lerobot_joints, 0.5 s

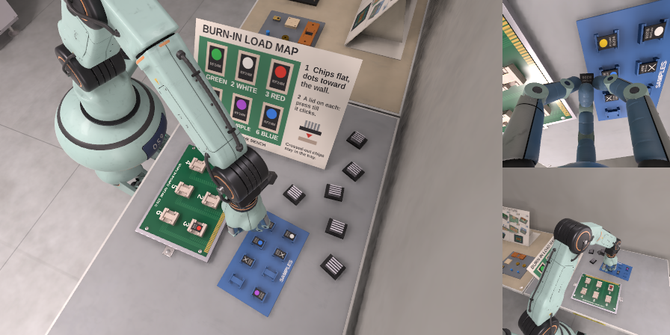R joints 26 27 100 2 45 26, 437 -234 56, 0 -4 -100, 60 -80 3, 12, tips 0 -16 146, 15 9 147, 8 -4 131. Torso joints 253. Camera 548 -448 790, -18 44 -88, 95 31 -4
{"j1.pos": 26.3, "j2.pos": 26.8, "j3.pos": 99.6, "j4.pos": 2.4, "j5.pos": 44.6, "j6.pos": 25.7, "grip.pos": 9, "thumb_x.pos": 0.0, "thumb_y.pos": -15.8, "thumb_z.pos": 146.2, "index_x.pos": 15.3, "index_y.pos": 9.3, "index_z.pos": 146.5, "middle_x.pos": 7.6, "middle_y.pos": -4.5, "middle_z.pos": 130.7, "t1.pos": 253.2}

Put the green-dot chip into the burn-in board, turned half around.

{"j1.pos": 22.1, "j2.pos": 17.4, "j3.pos": 116.1, "j4.pos": 2.3, "j5.pos": 35.1, "j6.pos": -25.4, "grip.pos": 0, "thumb_x.pos": 0.0, "thumb_y.pos": -12.8, "thumb_z.pos": 145.0, "index_x.pos": 12.5, "index_y.pos": 5.8, "index_z.pos": 144.8, "middle_x.pos": 7.7, "middle_y.pos": -4.6, "middle_z.pos": 130.4, "t1.pos": 253.2}
